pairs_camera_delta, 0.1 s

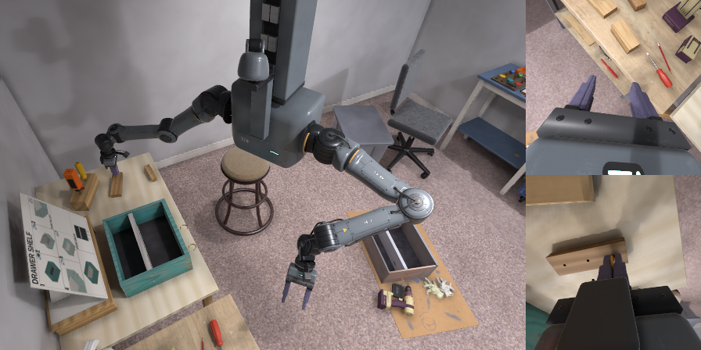R -782 -15 1739, -6 69 73, -20 -72 66, 7. L 107 434 1123, -24 96 13, -95 -26 18, 60. Base. Camera 2222, 5 -69 -72

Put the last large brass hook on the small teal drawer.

R: position x=+0 y=-17 z=-19 rotation rx=+0.3 ry=-1.1 rz=+1.0 grip=-7
